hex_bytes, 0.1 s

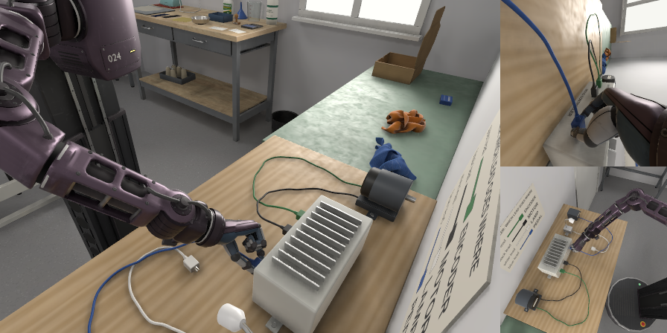R 27 482 343, 55 73 -41, 57 3 82, 8, tips 15 24 104, 13 52 105, 6 38 53, -8 36 47, -18 36 43. Camera 537, 2 59 80, 100 -3 0

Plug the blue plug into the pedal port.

7FF8057FB800800800FFF8168047F7800800800800800800800800800800800800
